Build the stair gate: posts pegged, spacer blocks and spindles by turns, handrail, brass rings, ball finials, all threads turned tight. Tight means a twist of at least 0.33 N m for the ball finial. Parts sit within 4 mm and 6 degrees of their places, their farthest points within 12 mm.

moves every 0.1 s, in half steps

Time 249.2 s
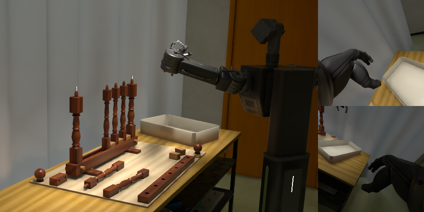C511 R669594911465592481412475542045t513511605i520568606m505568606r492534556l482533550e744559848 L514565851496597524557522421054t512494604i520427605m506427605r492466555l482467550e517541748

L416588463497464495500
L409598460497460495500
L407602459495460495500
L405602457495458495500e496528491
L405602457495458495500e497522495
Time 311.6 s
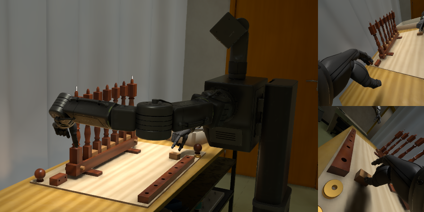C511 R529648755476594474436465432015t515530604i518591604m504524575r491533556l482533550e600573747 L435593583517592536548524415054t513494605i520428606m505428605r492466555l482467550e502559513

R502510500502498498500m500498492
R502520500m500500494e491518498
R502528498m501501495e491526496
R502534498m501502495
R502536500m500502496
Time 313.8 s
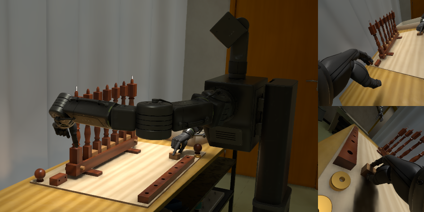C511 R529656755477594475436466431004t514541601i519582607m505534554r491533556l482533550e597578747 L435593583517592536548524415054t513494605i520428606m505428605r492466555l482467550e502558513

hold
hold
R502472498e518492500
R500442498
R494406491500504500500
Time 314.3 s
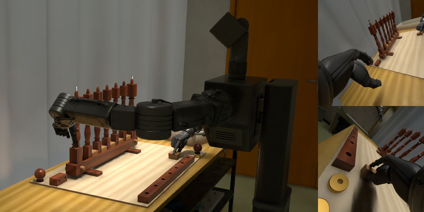C511 R529654755477594475436466431000t512544599i519580607m505534554r491533556l482533550e599577747 L435594583517592536548524415054t513494605i520428606m505428605r492466555l482467550e502559513

R484386481500510502500t499496503
R462392457501520504500
R452416447499524504500
R462452457
hold
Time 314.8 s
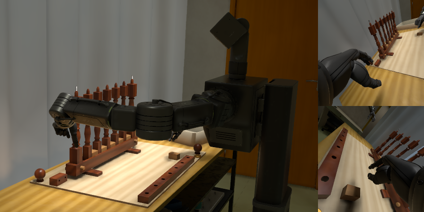C511 R523635748473594478430465438000t512543600i519573608m505534554r491533556l482533550e608568746 L435593583517592536548524415054t513494605i520428606m505428605r492466555l482467550e502559513

R494492493
hold
hold
Rt499497501i499504499
Rt498488504i499510498
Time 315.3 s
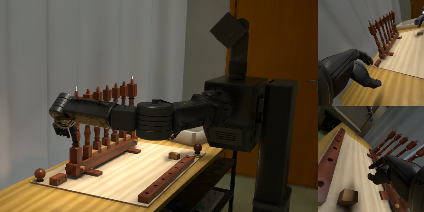C511 R522634748473594478429465439000t512542601i518573608m505534554r491533556l482533550e608568746 L435593583517592536548524415054t513494605i520428606m505428605r492466555l482467550e502559513

hold
Ri500510498
Ri500510497
Ri500510497
Ri500510497
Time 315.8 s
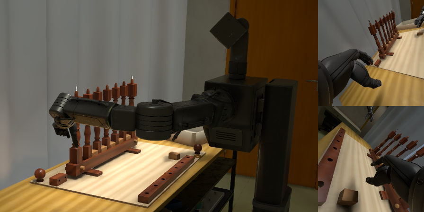C511 R522634748473594478429465439017t510531604i518588605m505534554r491533556l482533550e608568746 L435593583517592536548524415054t513494605i520428606m505428605r492466555l482467550e502559513

Ri501508497
hold
hold
R510502508503494497500
R518506519507486492500
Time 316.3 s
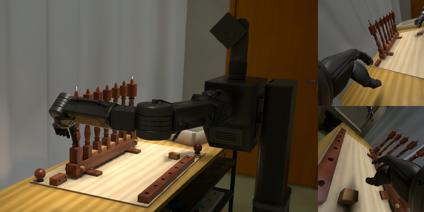C511 R522634748473594478430466438020t510531605i519594602m505534554r491533556l482533550e608568746 L435593583517592536548524415054t513494605i520428606m505428605r492466555l482467550e502559513

R530514532510476490500
R535524539512472487500
R532542534510474490500
R524558525508480490500
R515564513
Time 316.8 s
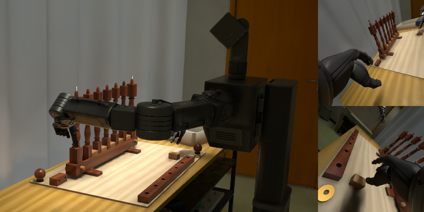C511 R528641755483597480439474425020t510531605i519594602m505534554r491533556l482533550e603571747 L435593583517592536548524415054t513494605i520428606m505428605r492466555l482467550e502559513

R508558507
R504538501
hold
hold
hold
hold
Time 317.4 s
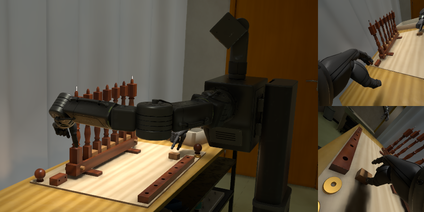C511 R529648755485597481439476424020t510531605i519594602m505534554r491533556l482533550e600575747 L435593583517592536548524415054t513494605i520428606m505428605r492466555l482467550e502559513

R502510500
R502520500
R502530500
R502534500
R502536500
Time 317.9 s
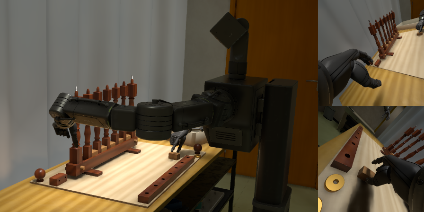C511 R529652755485597481439476424020t510531605i519594602m505534554r491533556l482533550e599577747 L435593583517592536548524415054t513494605i520428606m505428605r492466555l482467550e502559513

R502532500
R502524500
hold
hold
hold
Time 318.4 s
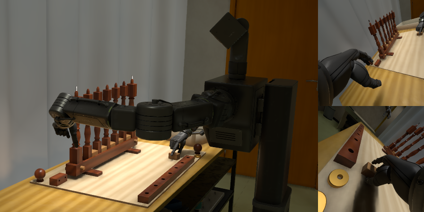C511 R529656755485597481439476424020t510531605i519594602m505534554r491533556l482533550e597580746 L435593583517592536548524415054t513494605i520428606m505428605r492466555l482467550e502559513

hold
Rt502512496i499494502
Ri500490504
Ri500484504
Ri500484503
Ri500484503
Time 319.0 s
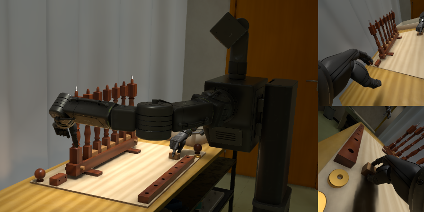C511 R529656755485597481439476424004t512540602i519580606m505534554r491533556l482533550e597580746 L435593583517592536548524415054t513494605i520428606m505428605r492466555l482467550e502559513

Rt502505497i499484501
Rt503508496i499484501
Rt504510495i499485501
Rt505514493
Rt506517492
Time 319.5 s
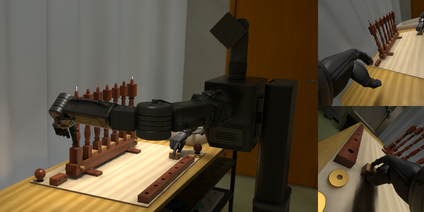C511 R529656755485597481439476424004t512539602i519577607m505534554r491533556l482533550e597580746 L435594583517592536548524415054t513494605i520428606m505428605r492466555l482467550e502559513

hold
hold
R502470498
R499438496500502500500
R488406484500508502500
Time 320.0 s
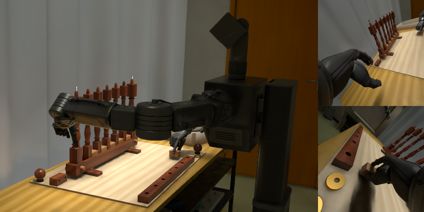C511 R528651755485597481439476425004t514539602i519578607m505534554r491533556l482533550e598578747 L435594583517592536548524415054t513494605i520428606m505428605r492466555l482467550e502559513

R473396469500516502500
R448418442499528504500
R425450420497540505500
R410478405497546507500
R404490400497550507500
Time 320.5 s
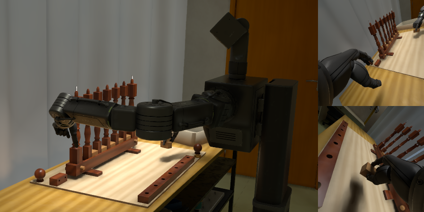C511 R516639743479597485424475440004t514539602i519578607m505534554r491533556l482533550e605571747 L435593583517592536548524415054t513494605i520428606m505428605r492466555l482467550e502559513

R402496397497552507500e472506504
R404496400498552509500e459502507
R417494412498544509500e448500507
R435492428498534509500
R448494442497526507500
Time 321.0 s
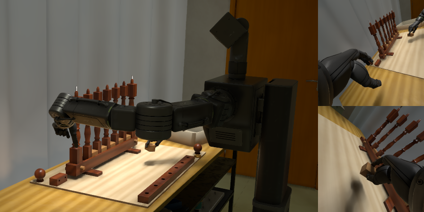C511 R499639726473596492410472466004t514539602i519578607m505534554r491533556l482533550e598571748 L435594583517592536548524415054t513494605i520428606m505428605r492466555l482467550e502558513

R456494446497522507500
R451496443497524507500
R436498430499534506500
R416496416499544506500
R404494408498552509500
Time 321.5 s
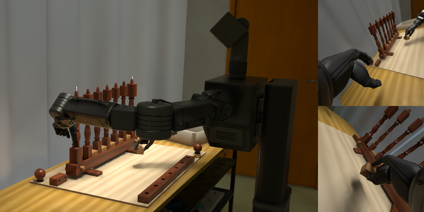C511 R486639712470595497406470484004t514539602i519578607m505534554r491533556l482533550e589581746 L435593583517592536548524415054t513494605i520428606m505428605r492466555l482467550e502558513

R399492405498556511500e394618445
R399492401498556511500e380612430
R400492399498556511500e368604412
R400494397498554509500e362592395
R400496397498554509500e361578377
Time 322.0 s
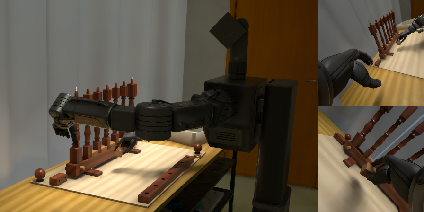C511 R465638694465593508409464520004t514539602i519578607m505534554r491533556l482533550e566602733 L435594583517592536548524415054t513494605i520428606m505428605r492466555l482467550e502559513

R401496395499554506500e361562362
R401498401499550506500e368540357
R402500419499544504500
R406506447501534504500
R420508481e427480426
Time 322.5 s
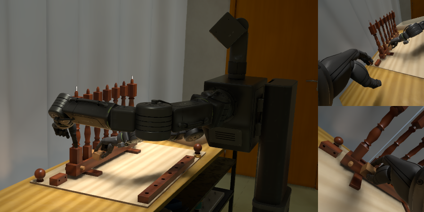C511 R445638678466592517420461547004t514539602i519578607m505534554r491533556l482533550e542610708 L435594583517592536548524415054t513494605i520428606m505428605r492466555l482467550e502559513

R439510501e450476458
R463506510
hold
hold
hold
hold
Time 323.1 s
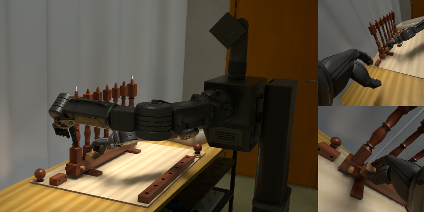C511 R438639679466592519422461548004t514539602i519578607m505534554r491533556l482533550e535608703 L435594583517592536548524415054t513494605i520428606m505428605r492466555l482467550e502559513

hold
hold
R503500503
hold
R503500503
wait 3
R497496503500502492500
R486496503500504484500
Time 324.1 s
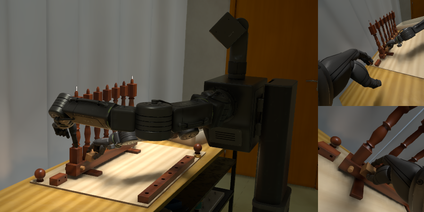C511 R438640679466592519421461548004t515539602i519578607m505534554r491533556l482533550e535607703 L435594583517592536548524415054t513494605i520428606m505428605r492466555l482467550e502559513

R477494507
R472496510500502490500
R472498514
R470498515
R475498516
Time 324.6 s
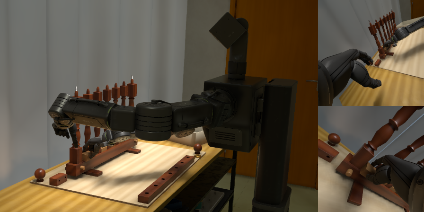C511 R433639681474594520419467550004t515539602i519578607m505534554r491533556l482533550e530604699 L435594583517592536548524415054t513494605i520428606m505428605r492466555l482467550e502559513

R476498513
R478500513
R480500511
R488502509
R495506505
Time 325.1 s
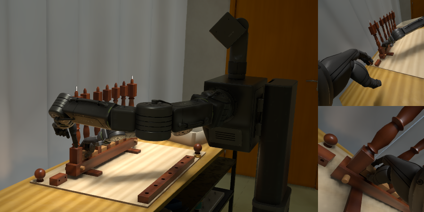C511 R428639683474594520419467549004t515539602i519578607m505534554r491533555l482533550e528602696 L435594583517592536548524415054t513494605i520428606m505428605r492466555l482467550e503559513

R502506502
R506506501
R506506501499500496500
R502508502497500495500
R500508502496500491500
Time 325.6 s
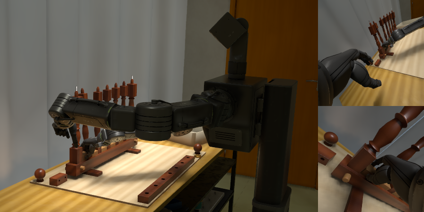C511 R428641683475595519419468550004t515540602i519578607m505534554r491533555l482533550e528602696 L435594583517592536548524415054t513494605i520428606m505428605r492466555l482467550e502559513

R498510502494500489500
hold
hold
hold
hold
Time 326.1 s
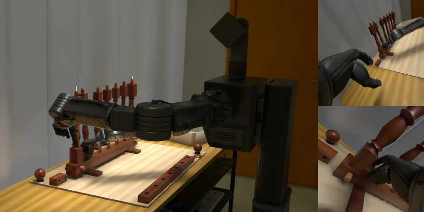C511 R428642683479596517418473550003t514540602i519578607m505534554r491533555l482533550e527601694 L435594583517592536548524415054t513494605i520428606m505428605r492466555l482467550e502559513

Rt499494502i500499500r501500500
Rt498489504i500507499r501500500
Rt497485504i501508498r499500500
Rt497482504r499500500
Rt496479504i500504499
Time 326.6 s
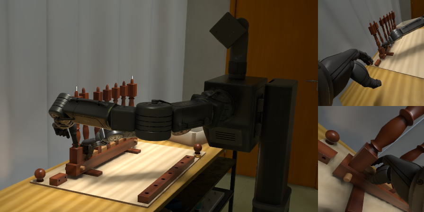C511 R428642683479596517418473550010t514537603i520586605m505534554r491532554l482533550e527601694 L435594583517592536548524415054t513494605i520428606m505428605r492466555l482467550e502559513

Rt496479504i500501500
Rt496480503
Rt496482503i500501500
Rt497485502
Rt498490502
Rt499493501
Rt499497500
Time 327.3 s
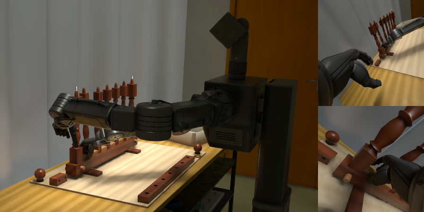C511 R428642683479596517418473550014t512534604i520588605m505534554r491532554l482533550e527601694 L435594583517592536548524415054t513494605i520428606m505428605r492466555l482467550e502559513

Rt500500499
Rt500503499
Rt501506499
hold
Rt500501500
